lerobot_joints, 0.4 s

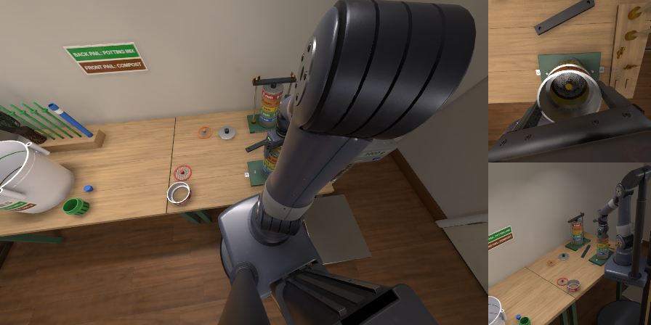R joints 32 10 121 0 49 -32, 285 -141 1000, 0 0 -100, -1 -100 0, 101. Torso joints 547. Base. Head -23 61. Camera 1 128 1555, 45 -19 -87, -38 -92 0
{"j1.pos": 32.2, "j2.pos": 9.7, "j3.pos": 121.3, "j4.pos": 0.2, "j5.pos": 49.0, "j6.pos": -31.7, "grip.pos": 91, "t1.pos": 547.4, "forward.pos": 0.0, "left.pos": 0.0, "turn_left.pos": 0.0, "pan.pos": -22.6, "tilt.pos": 60.7}

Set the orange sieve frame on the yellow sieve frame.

{"j1.pos": 32.3, "j2.pos": 10.6, "j3.pos": 121.9, "j4.pos": 0.2, "j5.pos": 47.2, "j6.pos": -31.9, "grip.pos": 83, "t1.pos": 546.9, "forward.pos": 0.0, "left.pos": 0.0, "turn_left.pos": 0.0, "pan.pos": -22.6, "tilt.pos": 60.7}
